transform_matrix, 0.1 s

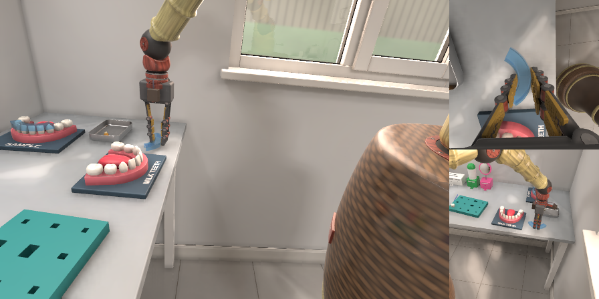R 744 -186 832, 0 0 -100, -92 -39 0, 26. Camera 258 409 1153, 35 -84 -42, -90 -43 10
matrix: 0.393 -0.920 -0.003 0.744 -0.920 -0.393 -0.003 -0.186 0.002 0.004 -1.000 0.832; gripper: 0.026

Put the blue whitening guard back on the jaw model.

matrix: 0.392 -0.920 0.021 0.744 -0.920 -0.393 -0.009 -0.183 0.017 -0.015 -1.000 0.865; gripper: 0.022
